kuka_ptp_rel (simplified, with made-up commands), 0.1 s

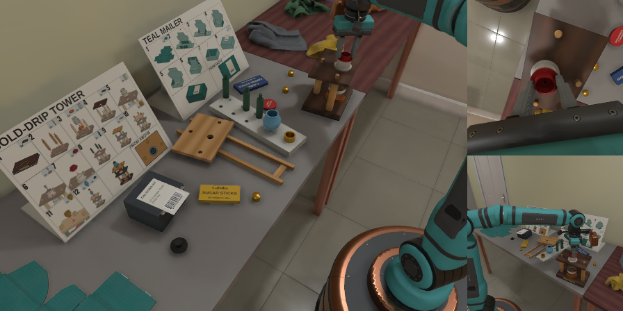R joints 34 1 99 0 80 16, 558 -337 200, 0 0 -100, 77 64 0, 36. Camera 210 736 821, 42 -55 -72, -80 -60 0

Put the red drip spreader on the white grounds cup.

GRIP(48.2)
